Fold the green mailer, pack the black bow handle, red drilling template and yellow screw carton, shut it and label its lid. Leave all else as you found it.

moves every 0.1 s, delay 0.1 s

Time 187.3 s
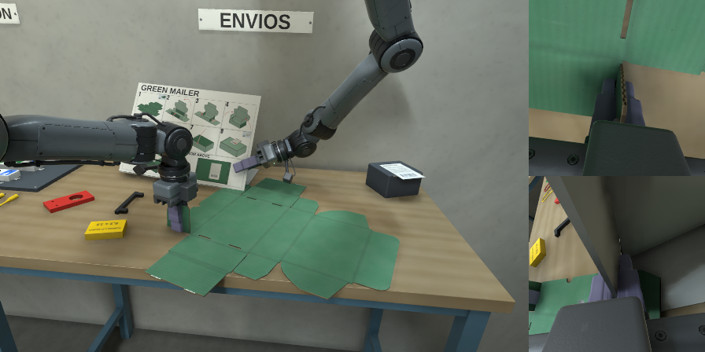C522 R483590487408539496517549586007e576498452 L455603422501600502453502412006e407526348

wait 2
L491501503498501501500
hold
L491501503
hold
L491501503
hold
L491501503
hold
L491501503498501501500
hold
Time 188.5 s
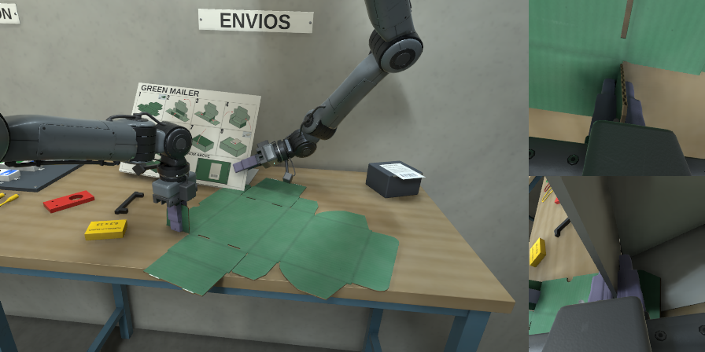C522 R483590487408539496517549586007e576498452 L454603422501600501453502412006e407526348

L491501503
hold
L491501503
hold
L490501503498501501500
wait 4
L491502503498501501500
hold
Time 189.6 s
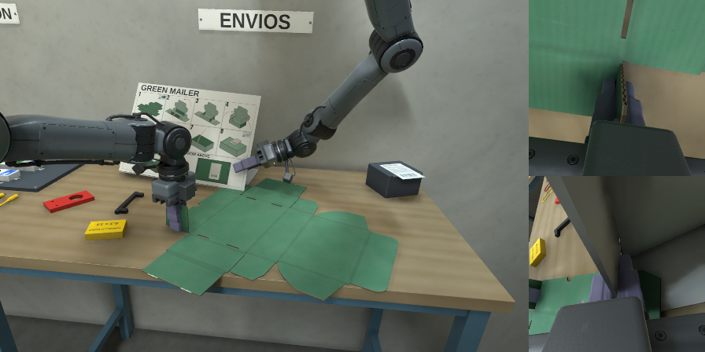C522 R483590487408539496517549586007e576498452 L454603422501600501452501412006e407526348

L491501503
hold
L491501503499501501500
hold
L491501503
L491501503498501501500
hold
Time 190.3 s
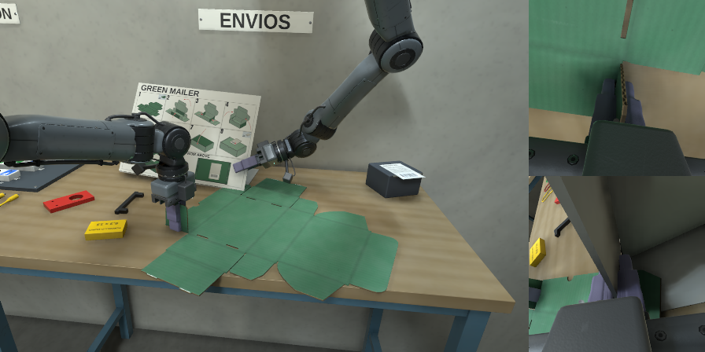C522 R483590487408539496517549586007e576498452 L453603423501600502452502413006e407526348

L491501503
hold
L491501503
L491501503498501501500
hold
hold
L491501503
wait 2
L491501503498501501500
hold
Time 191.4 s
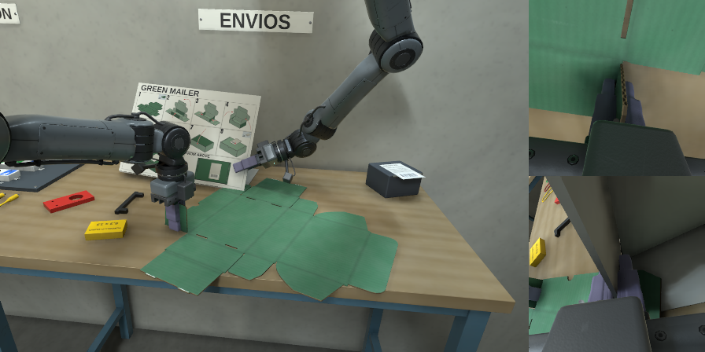C522 R483590487408539496517549586007e576498452 L453603423501600501451501413006e407526348

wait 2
L491501503
hold
L491501503499501501500
hold
L491501502498501501500
hold
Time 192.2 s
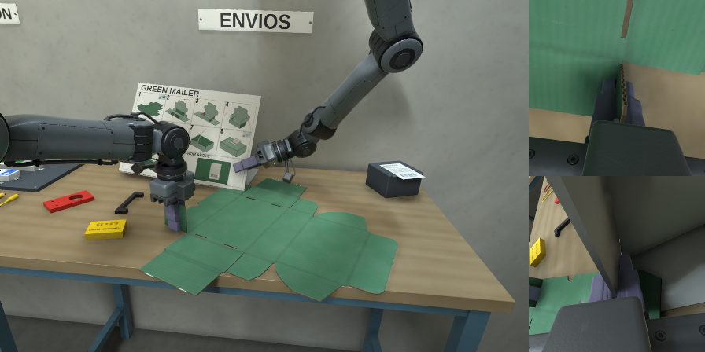C522 R483590487408539496517549586007e576498452 L453603423501600502451502413006e407526348

hold
L491501502
hold
hold
L491502502
hold
L491501503
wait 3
L491501503498501501500
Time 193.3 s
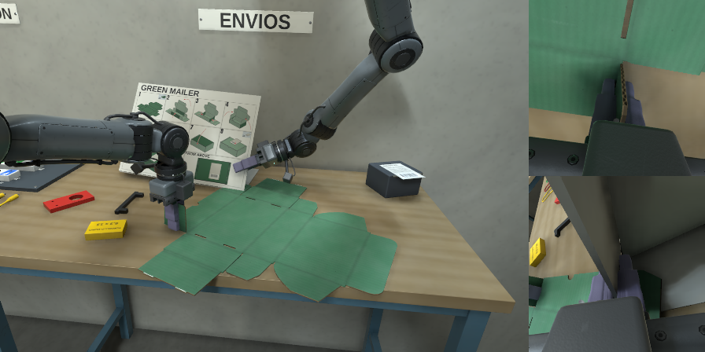C522 R483590487408539496517549586007e576498452 L452603423501600501450502413006e407526348

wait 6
L491501503
hold
L491501503498501501500
hold
hold
hold
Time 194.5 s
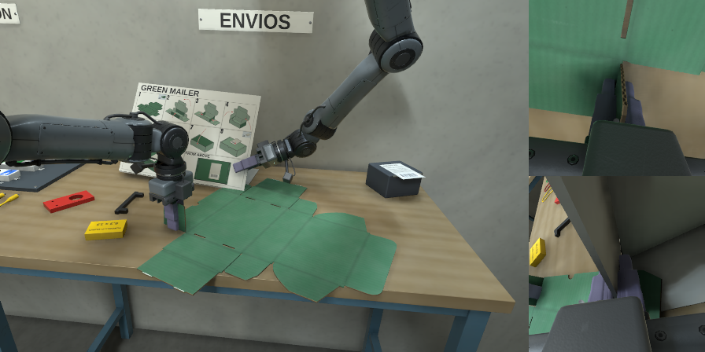C522 R483590487408539496517549586007e576498452 L452603424501600501449501414006e407526348

hold
hold
L491501502499501501500
hold
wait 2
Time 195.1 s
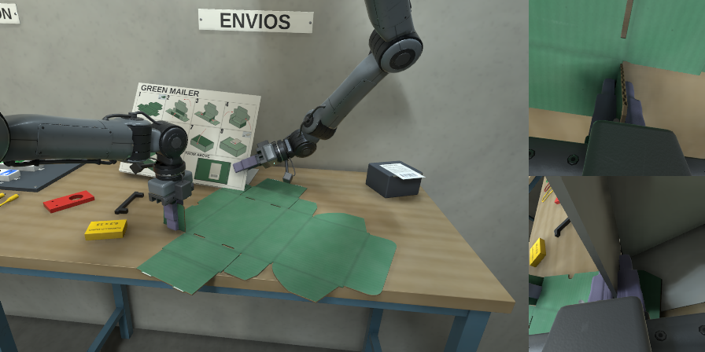C522 R483590487408539496517549586007e576498452 L452603424501600502449502414006e407526348

L491502502
hold
L491501502
hold
L491501502498501502500
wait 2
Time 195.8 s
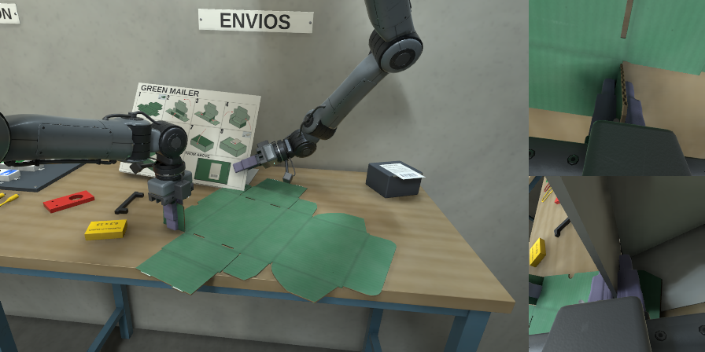C522 R483590487408539496517549586007e576498452 L452603424501600502449502414006e407526348

L491501502498501501500
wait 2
L491502502
hold
L491501502
hold
L491501502
hold
L491501502498501501500
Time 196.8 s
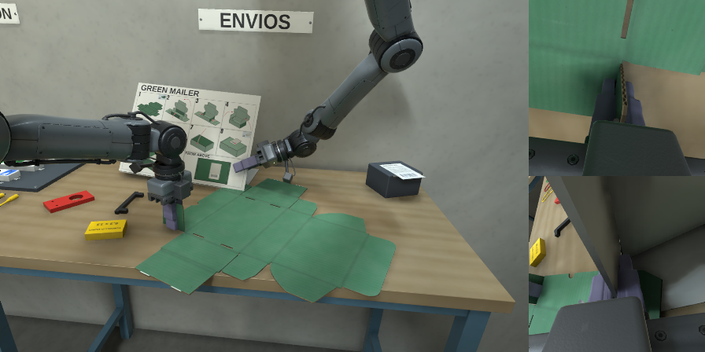C522 R483590487408539496517549586007e576498452 L451603424501600502448502414006e407526348

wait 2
L491501502
hold
L491502502498501502500
hold
L491501502
hold
